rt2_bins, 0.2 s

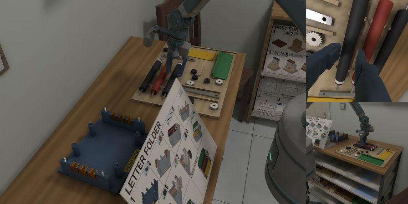R 618 -271 58, 17 1 -99, 98 3 17, 35. Base. Camera 275 760 816, 29 -70 -65, -93 -36 -3

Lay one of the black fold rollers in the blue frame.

0 128 128 127 127 129 128 156 128 128 128
